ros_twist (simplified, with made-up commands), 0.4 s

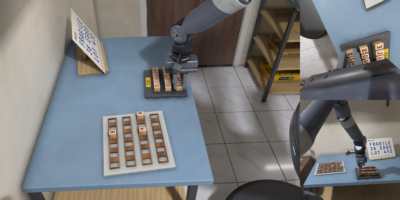R 544 -165 42, -1 0 -100, 94 33 0, 21. Camera 406 643 698, 22 -71 -67, -96 -29 -1

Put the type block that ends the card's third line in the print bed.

twist: {linear: {x: -0.002, y: -0.001, z: -0.002}, angular: {x: 0.00, y: 0.00, z: 0.00}}
gripper: {position: 0.031}
